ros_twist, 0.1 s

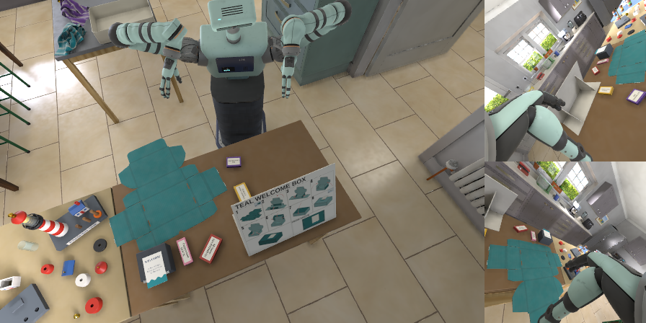R 434 -243 1146, 13 -6 -99, 90 -42 14, 81, tips 13 -10 103, 18 89 104, 3 90 105. L 455 198 1148, 14 -1 -99, -99 8 -14, 81, tips 13 10 103, 18 -89 104, 3 -90 105. Base. Camera 1149 41 1878, -45 -2 -89, 2 100 -4

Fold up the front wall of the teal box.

right_twist: {linear: {x: 0.005, y: 0.003, z: -0.001}, angular: {x: 0.00, y: 0.00, z: 0.00}}
right_gripper: {position: 0.081}
right_thumb: {thumb_x: 0.000, thumb_y: 0.000, thumb_z: 0.000}
right_index: {index_x: 0.000, index_y: 0.000, index_z: 0.000}
right_middle: {middle_x: 0.000, middle_y: 0.000, middle_z: 0.000}
left_twist: {linear: {x: 0.005, y: 0.004, z: -0.002}, angular: {x: 0.00, y: 0.00, z: 0.00}}
left_gripper: {position: 0.081}
left_thumb: {thumb_x: 0.000, thumb_y: 0.000, thumb_z: 0.000}
left_index: {index_x: 0.000, index_y: 0.000, index_z: 0.000}
left_middle: {middle_x: 0.000, middle_y: 0.000, middle_z: 0.000}
cmd_vel: {linear: {x: 0.052, y: -0.287}, angular: {z: 0.21}}
